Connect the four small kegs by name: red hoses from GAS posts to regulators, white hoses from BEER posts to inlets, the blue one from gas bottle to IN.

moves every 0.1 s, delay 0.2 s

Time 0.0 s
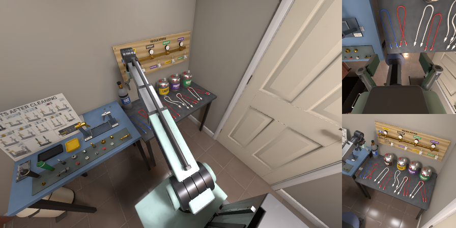C547 R436624432500600500579500562096e448575411 E462547

hold
B500500496
B500500486
B500500473
B500500459
B500500448
B500500438
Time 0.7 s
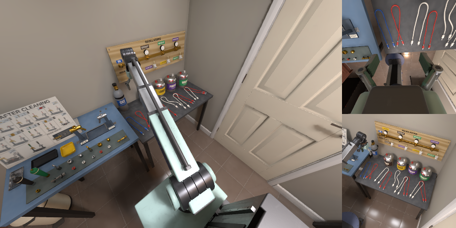C547 R436624432500600500579500562096e445575410 E462547

B500500431
B500500427
B500500426
B500500427
B500500430
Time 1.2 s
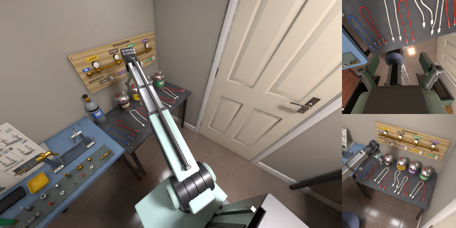C547 R436624432500600500579500562096e444575409 E462547

B500500436
B500500445
B500500456
B500500468
B500500481
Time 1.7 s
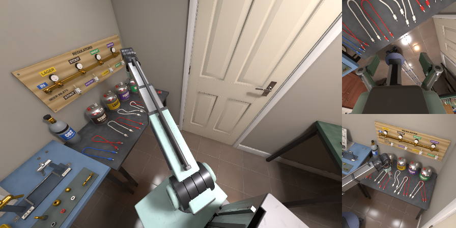C547 R436624432500600500579500562096e445575410 E462547

hold
hold
hold
hold
hold
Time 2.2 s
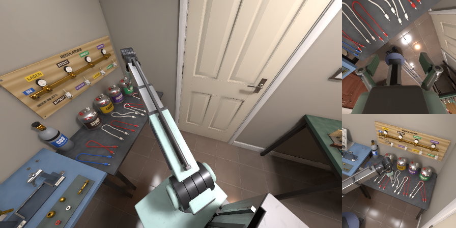C547 R436624432500600500579500562096e448575412 E462547

E506499
E527493
E559485
E589476
E607472
E604473
E581479
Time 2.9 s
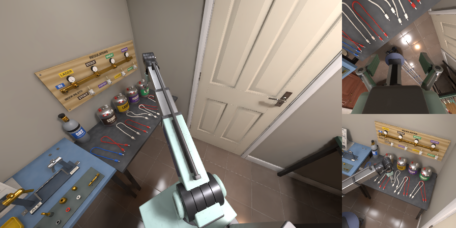C544 R477625441500600500589500545096e484576418 E473544

hold
hold
hold
hold
hold
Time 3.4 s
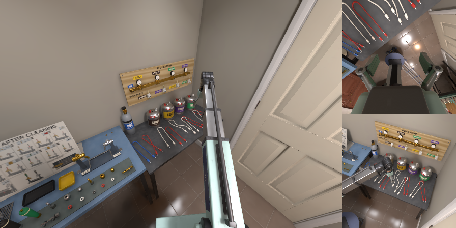C538 R561627433500600500600500507096e558579409 E496538

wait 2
R504504504500503500460
R509508510501508500460
R518516520501516500460
R526524528502523500500
R534532537502530500460
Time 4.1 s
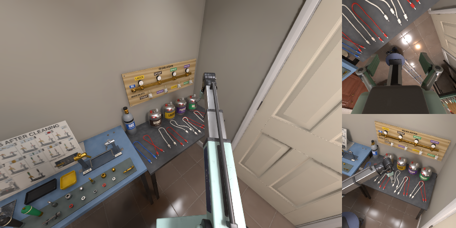C538 R563628433500600500600500503096e561580410 E496538

R540536543503534501465
R543539546503537501500
R544539547504538501500
R544539547504538501500
R544539547504538502500
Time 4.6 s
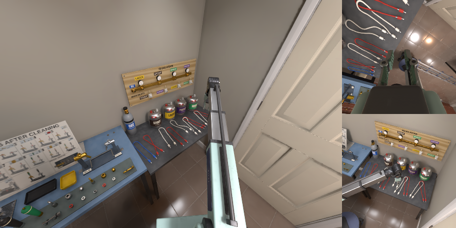C538 R578642449500600503591501459028e574591423 E496538

R544540547503538502500
R543540547503538502500
R543540547504538502500
R543540546504538503500
R544539546504538504500
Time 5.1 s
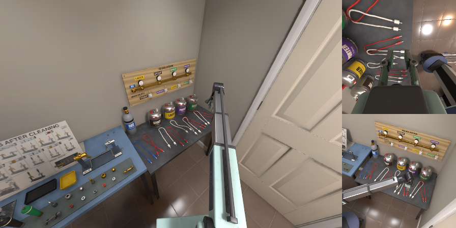C538 R598660470501600508553506416028e591606442 E496538

R544539546504538504500
R543539547504538504500
R542540546504537504500
R538541542503533504500
R532541535503527504500
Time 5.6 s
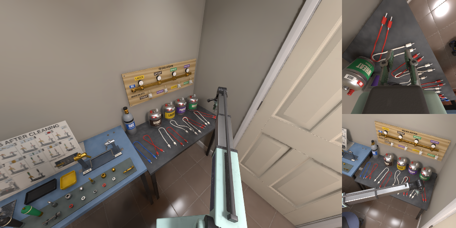C538 R617677491501599513498513401028e609622460 E496538

R523538526502519503500
R515534517502512501500
R507526510501506500500
R502518504
R500510501
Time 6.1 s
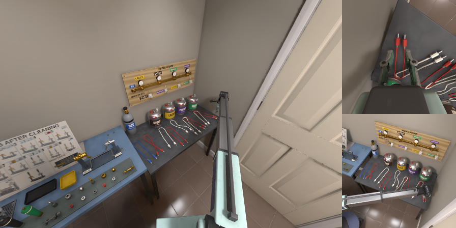C538 R630695506501599516460515410028e621638473 E496538

hold
hold
hold
R501504502500500500496
R501509504501501500500
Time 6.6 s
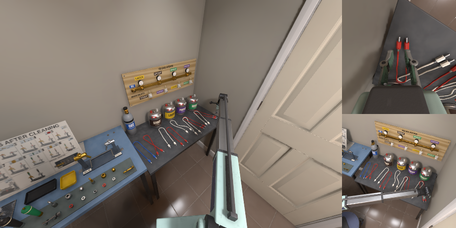C538 R631700507502599516458516411028e621642474 E496538

R502516506
R503521507501501499500
R503523506500501499500
R502521505500501499500
R501515504
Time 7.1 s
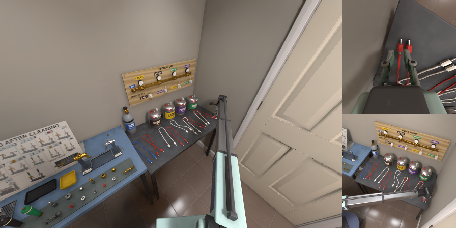C538 R632705509503598517457517411024e622647475 E496538

R500509502
R500505501
hold
R500501499
R499502498
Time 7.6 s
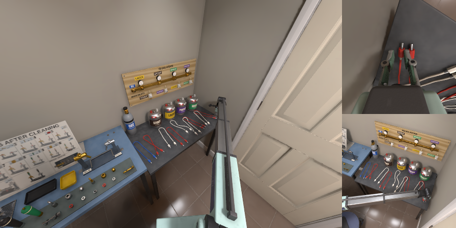C538 R632711510504598517456517412024e622652477 E496538

R499503497
R499504498
R499506498
R499508499500500500476
hold
hold
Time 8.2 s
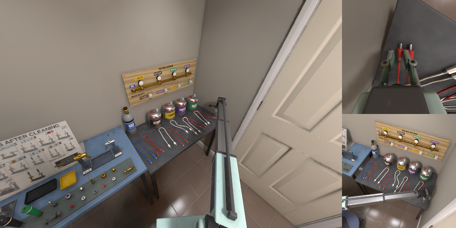C538 R632711509504598517457517412023e621653476 E496538

hold
hold
R500506502
R500502501
R500495501
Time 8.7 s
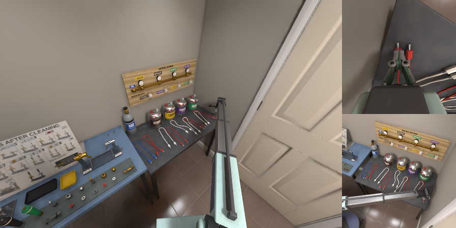C538 R631711509504598517457517412000e621653476 E496538

R500488501
R501481500
R500479499
R500484499
hold
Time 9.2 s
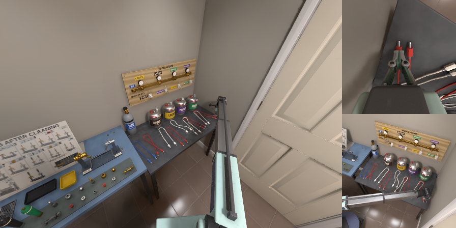C538 R631708509504598517457517412000e621650476 E496538

hold
hold
R500500500500500500520
hold
hold
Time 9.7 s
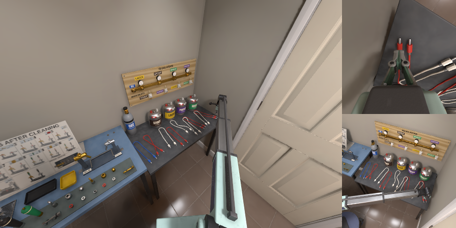C538 R631704509504598517456517412000e621646475 E496538

hold
hold
R500501500
R500502500
R500504501500501500500
R500506501
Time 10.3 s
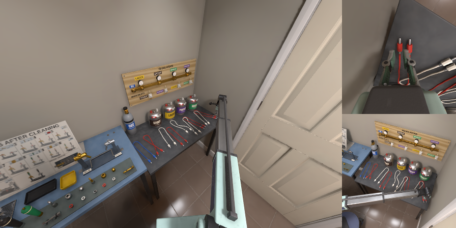C538 R631704509504598517456517412020e621646475 E496538

R500507501500502499500
R500507501
R500507501500502499500
R501507500
R501507500
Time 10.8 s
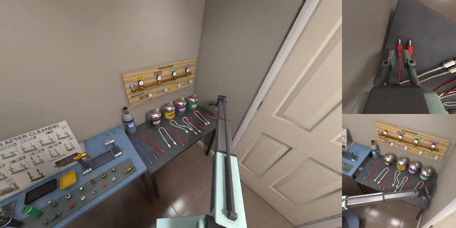C538 R631706509505598517455517412020e620648476 E496538

R501507500500501500500
R500507501
R500507501500502500500
R500507501
R500507501
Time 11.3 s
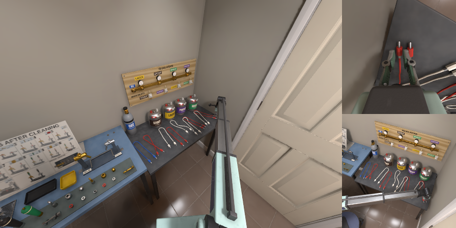C538 R632709509505598517454518413020e620651476 E496538

R501507501
R500507501
R500508501
hold
R500499500
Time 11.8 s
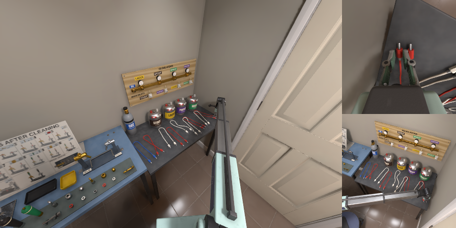C538 R632711510506598517452518414019e620653477 E496538

hold
hold
hold
R500500500
hold
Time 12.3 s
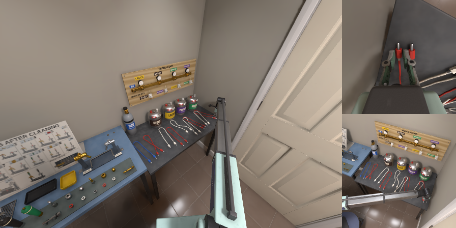C538 R632712510506598517452518414020e620654477 E496538

hold
R500501500
R500503501
R500504501
R500504501500500500494
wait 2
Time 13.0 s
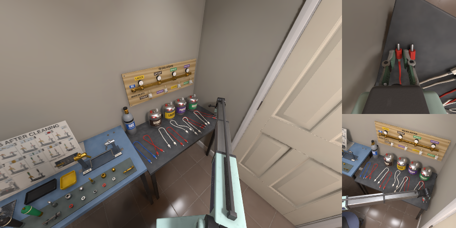C538 R632713510506598517452518414020e620654477 E496538

hold
R500500499499500500500
R499500497
R497500493498500500500
R494500488497500501500
R491500483495500502500
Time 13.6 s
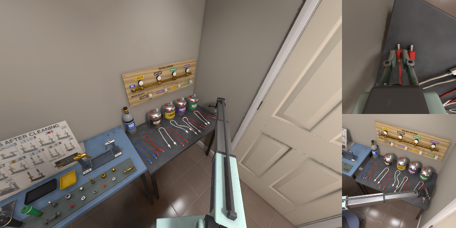C538 R631713510506599516452517414016e620654477 E496538

R489501479494500502500
R487501477493500502500
R487501475492500502500
R487501476493500502500
R489500479494500502500
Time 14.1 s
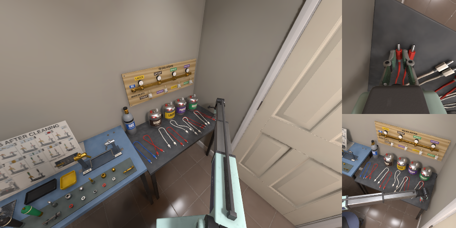C538 R627713501503600508452509413016e618654473 E496538

R491500483495500502500
R494500488
R496500493498500501500
hold
hold
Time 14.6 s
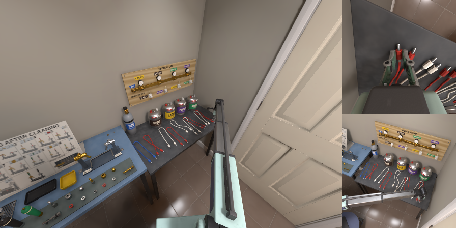C538 R623713493501600501452501412016e615654470 E496538

hold
hold
hold
R500500500499500500507
hold
hold
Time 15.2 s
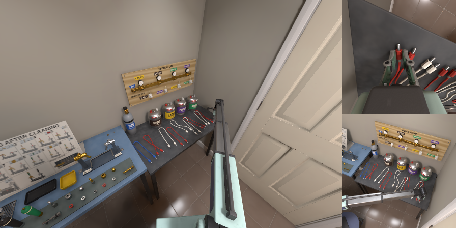C538 R623713493500600500452500412015e615654469 E496538

hold
hold
R500500500499500497500
R499500500497500494500
R498500501494500488500
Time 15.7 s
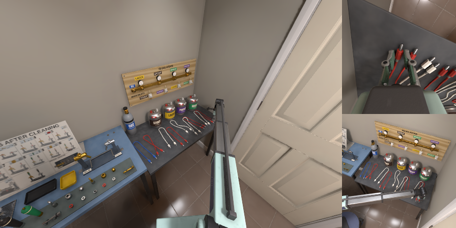C538 R623713493500600499452499412023e615654470 E496538

R497500501490500482500
R497500502488500478500
R497499502487500477500
R498499502489500480500
R498499501492500486490
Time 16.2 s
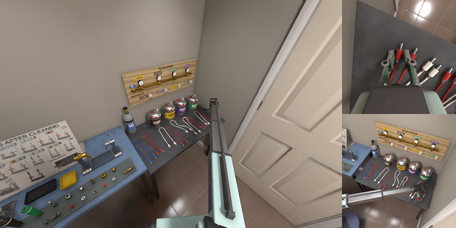C538 R622713493519597489452500412023e604655475 E496538

R499500500496500492490
R500500500498500496490
R500501500500500499492
R500501500500500500492
R500501500500500500493
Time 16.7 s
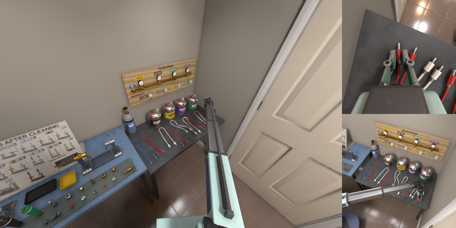C538 R621713494539590478451500413015e594659482 E496538

R499500500
R499498500
R499495500
R499489500
R498484501
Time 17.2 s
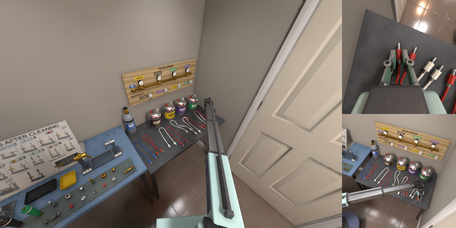C538 R621713494539590478451500413015e594659482 E496538

R498480501
R498479502
R498483501
R498488501
hold
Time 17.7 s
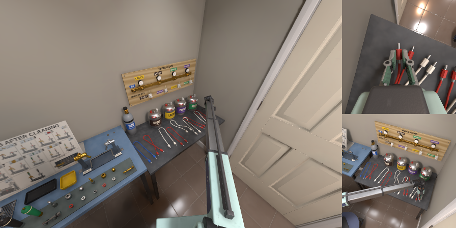C538 R620705494539590478451500413015e593653482 E496538

R500497500
hold
hold
R497495503500498501500
R492489507501495501500
R484479514502490500500
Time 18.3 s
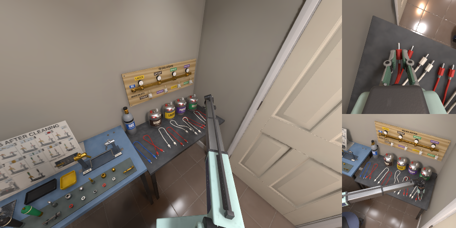C538 R620703494539590478451500413015e593650482 E496538

R477469520503485500500
R469460526504480499500
R464453531504477499500
R461449534505475498500
R461448534504475497500
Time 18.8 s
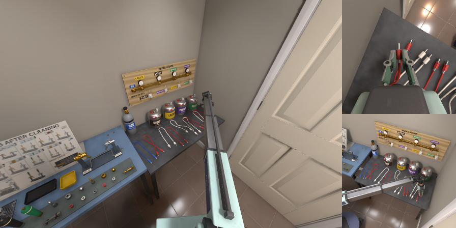C538 R613693501541590488467502406015e585641483 E496538

R461448534504474496500
R462448532504475495500
R466446529503475494500
R472445524501475494500
R479442518499475493500
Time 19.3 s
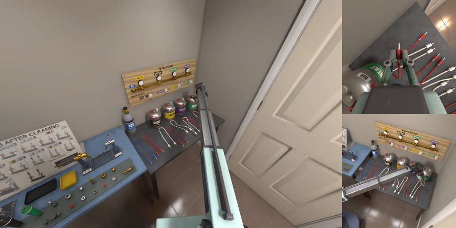C538 R595670516546588510505509401015e567621485 E496538

R486439512498476492500
R491437507496477491500
R494436504496477491500
R495436503495477490500
R496435503495477489500
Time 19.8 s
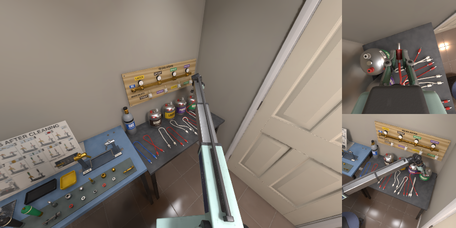C538 R586644523549583527542505409015e557600483 E496538

R495436504495477489500
R495436504495478488500
R496437503495478488500
R495439502495478486500
R495449500495477485500
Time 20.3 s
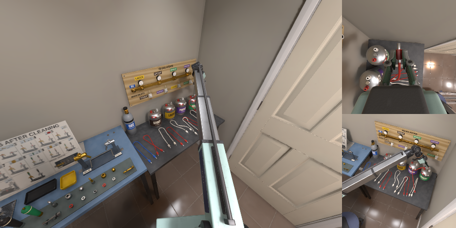C538 R584615525550578538570489430015e554577479 E496538

R495460497495475483500
R494478492496473481500
R494491488496472478500
R493502485497471475500
R493508484497471474500
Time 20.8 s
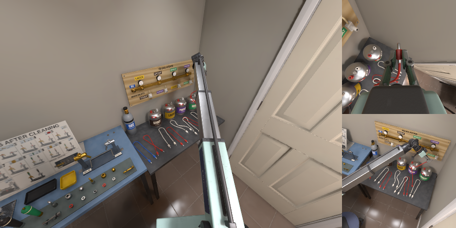C538 R582595525551570550585469457015e552563471 E496538

R493510483497472472500
R493511483497473471500
R493511483498475469500
R493511484498477469500
R492511488499479469500
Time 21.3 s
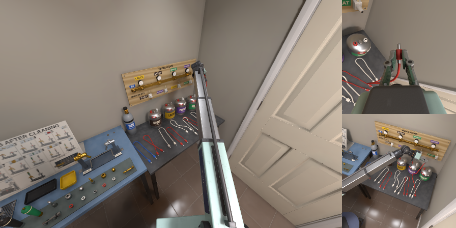C538 R579597517549551571573432499015e550575453 E496538

R490513495499481471500
R487514509499486477500
R483515524500490483500
R479516542500494490500
R475517554500497495500
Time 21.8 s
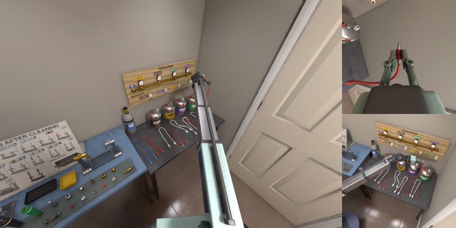C538 R575602514543532584534407518015e549590441 E496538

R474517560
R474516559
R475512553
R476509546
R479505536
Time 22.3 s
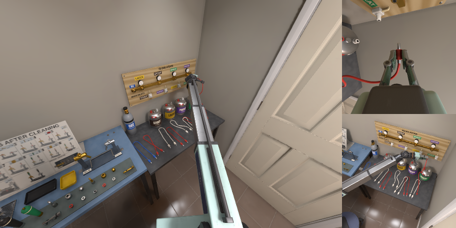C538 R565610536542528586524405519015e541598462 E496538

R481502527
R486501517
R491500511
hold
hold
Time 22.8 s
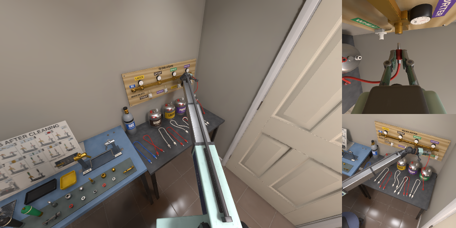C538 R555612552542528586524405519015e533600478 E496538

hold
R500500500
hold
hold
hold
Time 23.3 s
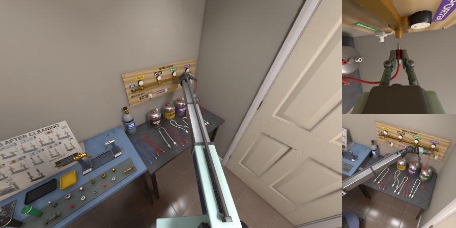C538 R554612553542528587524405519015e532600479 E496538

hold
R500499502
R499499504
R498499506
R496500506
R496500505
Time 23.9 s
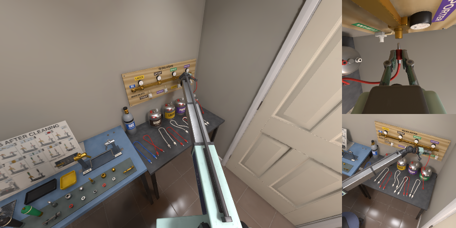C538 R554612554542528587524405519015e532600480 E496538

R495500505
R496500505
R495500506
R496500506
R495500506
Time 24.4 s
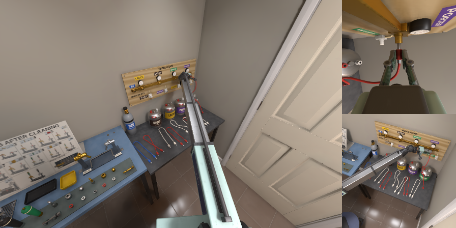C538 R553612556542528586524405519015e531600482 E496538

R494501508
R493501509501498499500
R492501510
R493501509
R492501510
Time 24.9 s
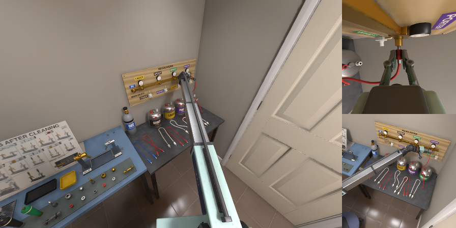C538 R551612558542528586524405519015e529600484 E496538

R491502512
R490502513501497501500
R489502515
R488502516
R487502517
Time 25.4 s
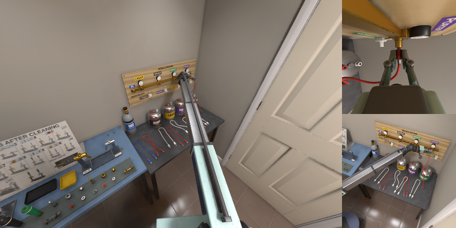C538 R551612559543528586523405519015e528600486 E496538

R487502516501497500500
R486503518502496500500
R484503520
R483503521
R483503522
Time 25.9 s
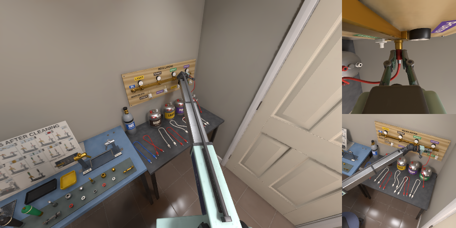C538 R550612560543528586524405519015e527600487 E496538

R498503503500500500500
hold
hold
hold
hold
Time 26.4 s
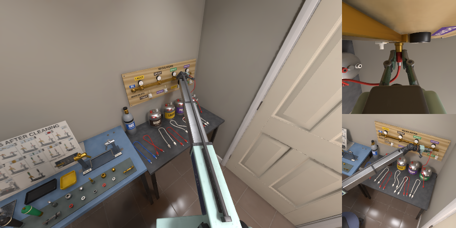C538 R550612560544527586523404519015e527600487 E496538

hold
R498502500
R500501498
R501500498499500500500
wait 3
R501500498499500500521
hold
